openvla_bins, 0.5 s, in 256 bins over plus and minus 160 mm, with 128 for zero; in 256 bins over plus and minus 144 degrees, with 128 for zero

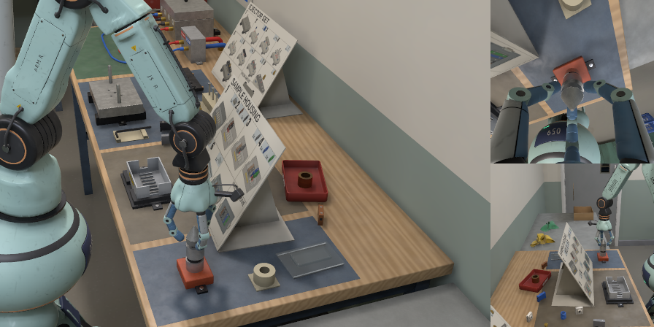R -109 156 1328, -3 85 52, -57 41 -71, 42, tips 0 -29 146, 25 14 147, -26 14 147. Base. Camera 1784, 3 -86 -52

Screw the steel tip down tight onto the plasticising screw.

128 128 128 131 79 98 79 128 127 128 128 128 128 128 128 128 128 128 128
